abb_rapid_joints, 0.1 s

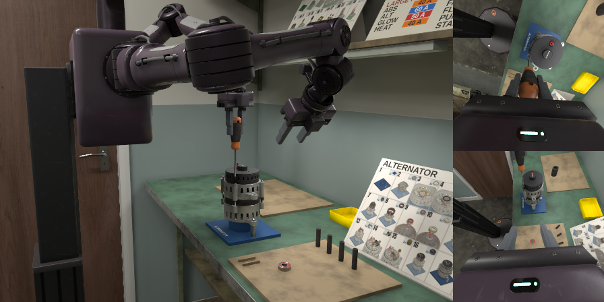R joints 93 81 -83 105 -77 43 33, 431 -271 366, 0 71 -71, 100 0 0, 50. L joints 131 14 -114 108 -65 33 109, 415 14 353, 0 0 -100, 96 28 0, 33. Torso joints 887. Base. Camera -87 -1055 494, 40 90 -17, 91 -40 0
T_ROB_R: MoveAbsJ [93.3,81.5,-82.7,105.1,-77.3,43.3,32.7], vmax, fine, tool0;
T_ROB_R: g_MoveTo 49.6;
T_ROB_L: MoveAbsJ [130.6,14.2,-113.9,107.8,-65.4,33.5,108.7], vmax, fine, tool0;
T_ROB_L: g_MoveTo 32.8;
Set_torso [887.1];
Set_base [0.0,0.0,0.0];

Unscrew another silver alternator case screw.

T_ROB_R: MoveAbsJ [93.3,81.5,-82.7,105.1,-77.2,43.3,32.7], vmax, fine, tool0;
T_ROB_L: MoveAbsJ [133.6,13.0,-117.1,108.5,-61.3,35.3,83.3], vmax, fine, tool0;
T_ROB_L: g_MoveTo 23.2;
Set_base [0.0,0.1,0.0];
